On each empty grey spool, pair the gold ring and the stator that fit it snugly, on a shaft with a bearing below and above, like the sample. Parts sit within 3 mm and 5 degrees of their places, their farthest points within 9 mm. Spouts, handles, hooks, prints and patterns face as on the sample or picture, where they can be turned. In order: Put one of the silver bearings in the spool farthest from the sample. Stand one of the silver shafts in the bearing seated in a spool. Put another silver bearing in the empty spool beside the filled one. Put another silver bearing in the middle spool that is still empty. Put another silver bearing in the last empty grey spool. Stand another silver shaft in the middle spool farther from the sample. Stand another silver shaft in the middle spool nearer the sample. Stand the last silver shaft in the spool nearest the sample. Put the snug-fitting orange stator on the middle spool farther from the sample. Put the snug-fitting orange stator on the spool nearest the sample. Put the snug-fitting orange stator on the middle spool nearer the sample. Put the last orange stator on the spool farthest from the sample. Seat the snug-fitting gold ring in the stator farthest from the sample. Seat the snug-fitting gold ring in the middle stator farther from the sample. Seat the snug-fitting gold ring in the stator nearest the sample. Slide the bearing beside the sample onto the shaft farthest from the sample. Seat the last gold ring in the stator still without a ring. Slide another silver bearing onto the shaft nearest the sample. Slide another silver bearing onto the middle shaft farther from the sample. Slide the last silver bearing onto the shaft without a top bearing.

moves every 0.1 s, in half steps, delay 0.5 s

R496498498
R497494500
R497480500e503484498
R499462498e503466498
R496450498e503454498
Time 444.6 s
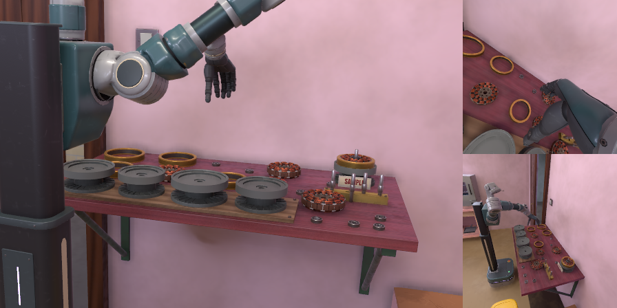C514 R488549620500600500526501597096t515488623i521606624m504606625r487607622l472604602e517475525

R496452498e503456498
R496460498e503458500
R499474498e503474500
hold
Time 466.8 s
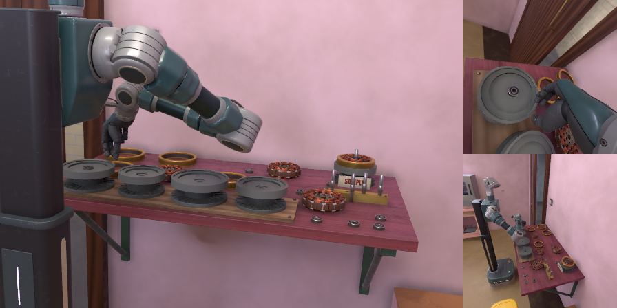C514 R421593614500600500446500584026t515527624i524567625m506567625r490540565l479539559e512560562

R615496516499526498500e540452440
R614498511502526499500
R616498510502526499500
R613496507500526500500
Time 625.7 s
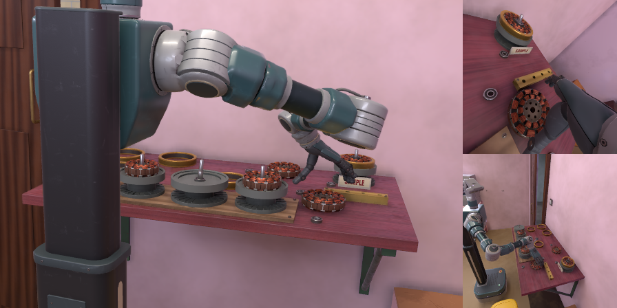C514 R566605593500600500595501532096t515466609i521627609m504628611r488628607l470623586e565544505

R500546500
R500554500502500499500
R500542500t500503503i500498502m500497502r500496503l501497503
R497526500t500505505i500496504m500495504r500494505l502495505
R496514498t500505504i500495504m500495504
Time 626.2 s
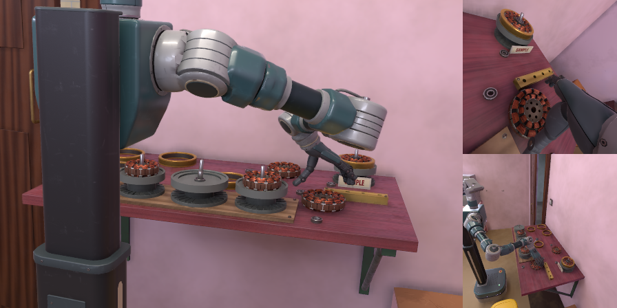C514 R566606593500600500595500532096t515466609i521627609m504628611r488628607l470623586e564545505

Ri500494504m500495504r500494504l501498503
Rt500502501i500494504m500495504r500494504l500498502
Rt500497498m500495504r500494504l500497503
Rt500496497i500501500m500495504r500495503l500495505
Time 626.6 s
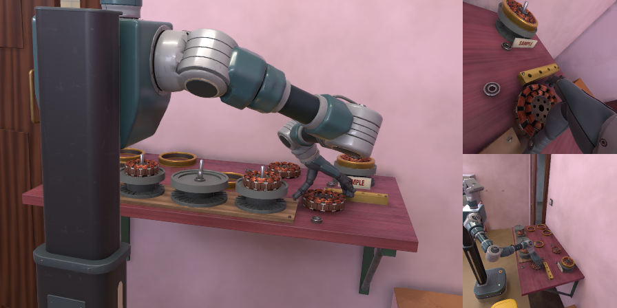C514 R567615594500600501595500532096t515468611i521626611m504625613r488625610l471620589e563548505

Rt500502501i500498501m500498500r500497502
Rt501514508i500492503m500496500
Rt501525512i499486506m500492501r500497501
Rt501525510i499485505m500491502r500495502
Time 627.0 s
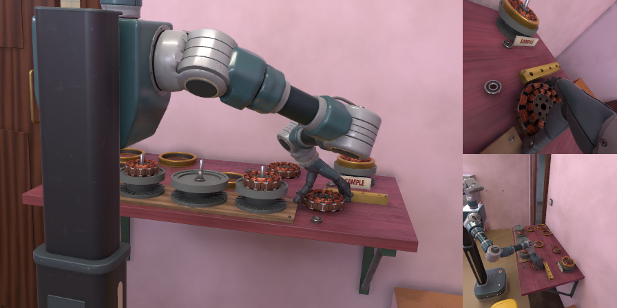C514 R567616594500600501595499532096t515471613i521620615m504620617r488618615l472615594e563549505

Rt501523508i499484506m500489503r500495502l500499501
Rt501522506i499483506m500488503r500495502l500497502
Rm500488504l500496503
Rt500523506i499483507m500488504
Rt500524506l500498502
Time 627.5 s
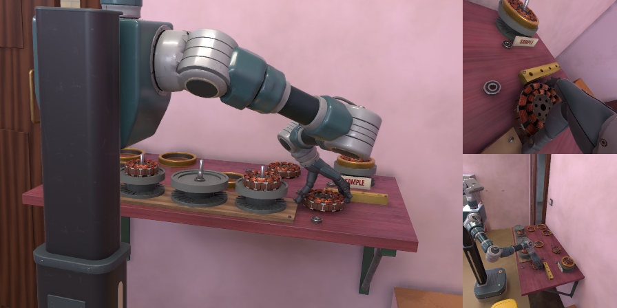C514 R567616594500600501595500532096t515478617i521617616m504618618r488615616l472613596e563549505

hold
hold
hold
hold
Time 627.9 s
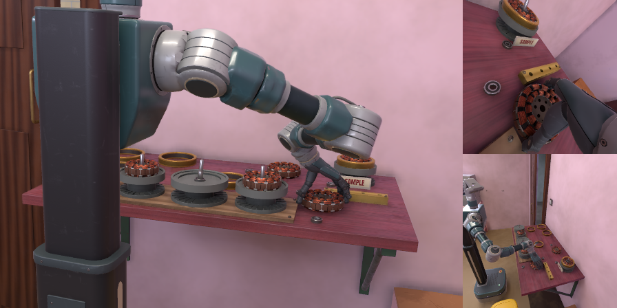C514 R567616594500600501595500532096t515480618i521614618m504614620r487612618l472609599e563548505

R499500498t499524506i500484505r501497501
R499496498
hold
hold
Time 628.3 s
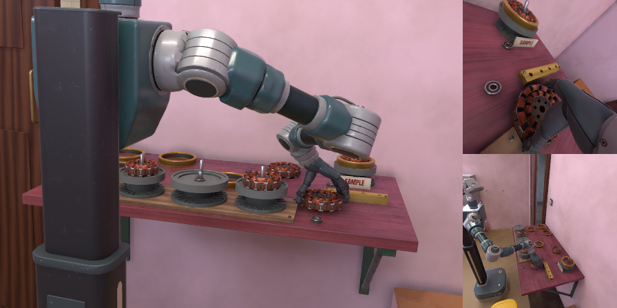C514 R566615594501600501595499532096t515480619i521614619m504614621r487611618l472607601e563549505

hold
R499496498t498523505m501489502
hold
hold
Rt498522505r500496502
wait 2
R499494498r500494502
R499490498
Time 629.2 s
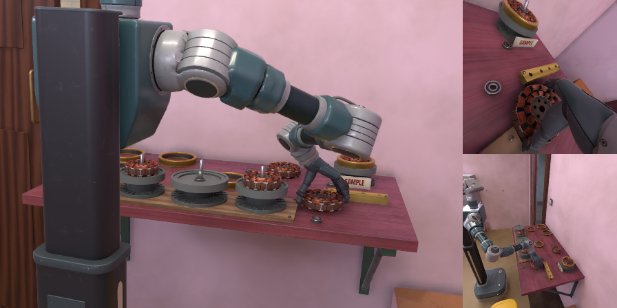C514 R566615593501600501595499532096t515480619i521614619m504614621r488611619l472607601e563548505

R499486498
R497484500t497521505
R497478500
R496474501
R497466500
R494454499
R493442498e508478501
R489434498500498500500t496520505r501494502e510474500
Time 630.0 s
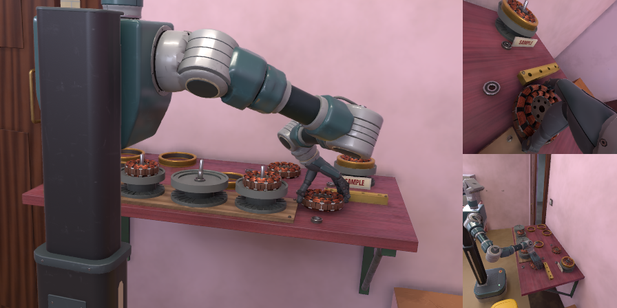C514 R567614593500600501595500532096t515480619i521614619m504614621r487611619l472607601e563548505

R482426499500494500500e510474497
R469418499500492500500e509476498
R455416497500488500500e507476502
R442420496500482500500e505478504
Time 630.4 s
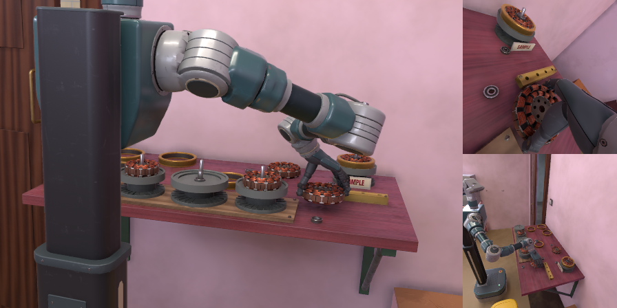C514 R566607593500600501595500532096t515480619i521614619m504614621r487611619l472607601e564545504

R426436495500478500500e504484505
R416448496500474500500e500490510
R411460495498472501500t497519505m501488503r501493502e496496515
R409466496500472500500e495500516
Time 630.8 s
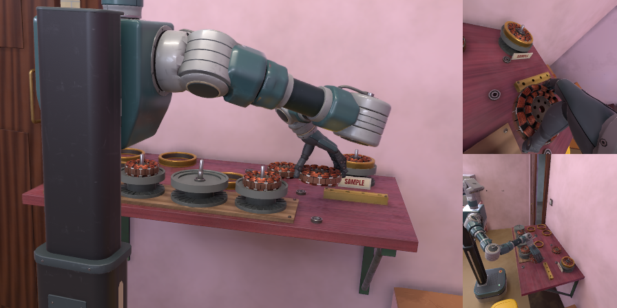C514 R561592593500600502593499537096t515480619i521614619m504614621r488611619l472607601e566540504

R406476496500472500500e491504522
R406484496500472500500e489506526
R404490495498472501500e487506530
R405492494497470500500e484508532
